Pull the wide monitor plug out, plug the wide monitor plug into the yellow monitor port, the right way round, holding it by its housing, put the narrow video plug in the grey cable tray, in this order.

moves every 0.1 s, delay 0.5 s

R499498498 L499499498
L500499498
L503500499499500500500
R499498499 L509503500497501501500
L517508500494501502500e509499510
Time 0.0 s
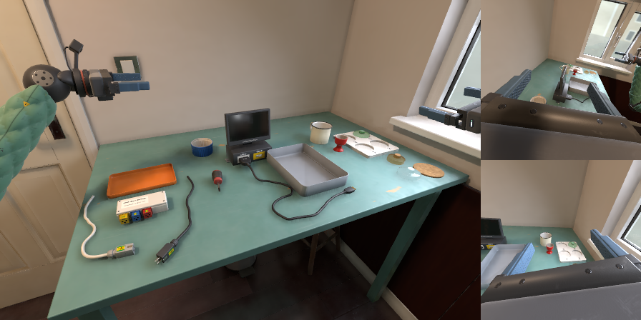C531 R628542392483507598592465518110e652649282 L432536418585507552552503415110e346610299

L524512500491501503500e511498513
L531516500489502503500e513498515
L537519500487502504500e514494518
L542523499485501506500e516493520
L545525498483500507500e518491522
L549529497481498508500e520490524
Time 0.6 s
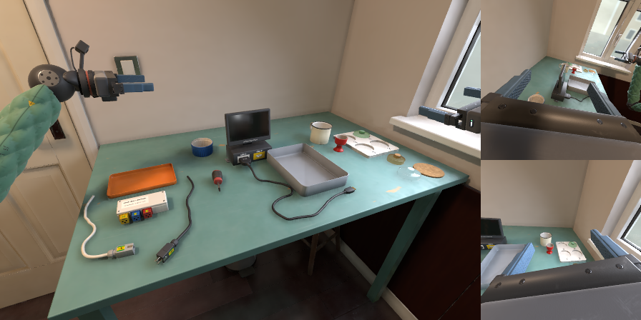C531 R628542392483507598592465518110e652649282 L434537419585510551551501414110e347609300

L549531496481497509500e521488524
L551534494480495511500e524486526
L550535492480493512500e525485526
L550536491481490514500e527483527
L546536490482488514500e528482527
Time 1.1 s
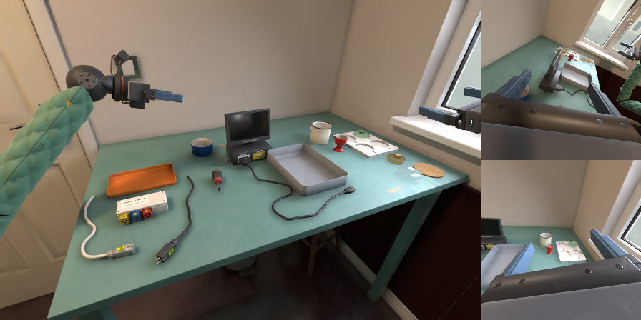C531 R628542392483507598592465518110e652649282 L453548419585527545550485415110e353606309

L542534490484486514500e528480526
L539535489486484515500e529479525
L536533488489481516500e531477525
L531531488491480515500e531478523
L526527490494479514500e530479521
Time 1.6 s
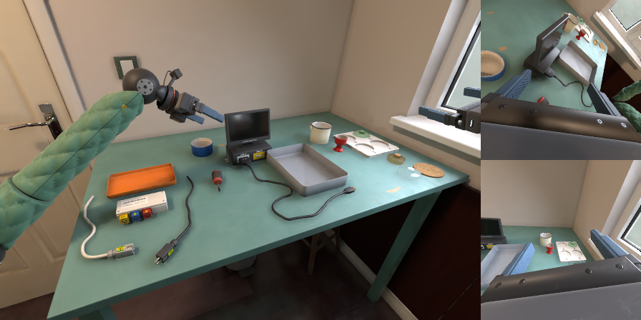C531 R628542392483507598592465518110e652649282 L481568417572559537564466431110e364599320

L522524491497478514500e532476521
L518521491501478513500e530478518
L515518491503478511500e529479516
L512515492505478510500e529479515
L509511493507480508500e527481513
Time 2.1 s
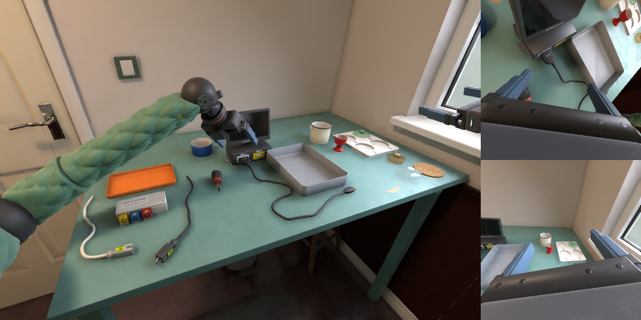C531 R628542392483507598592465518110e652649282 L501586412542583538588473461110e377587332

L508508493509482507500e525484511
L505505494509483506500e525485510
L504504495509485505500e521486508
L503503496509488504500e520489507
L503501496509490503500e518490506
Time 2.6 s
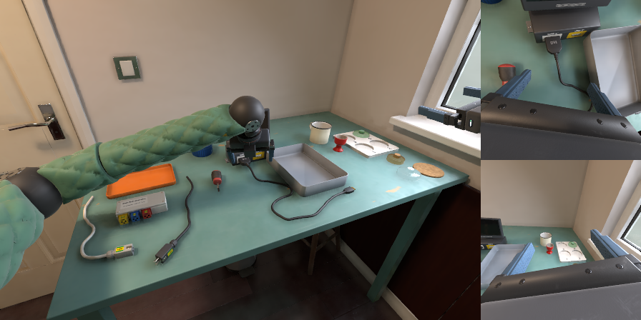C531 R628542392483507598592465518110e651649282 L510597408506587548600493499110e390576341

L501501497508492502500e515492505
L501498498506494501500
L500499498503496501500
L500498498502498500500
hold
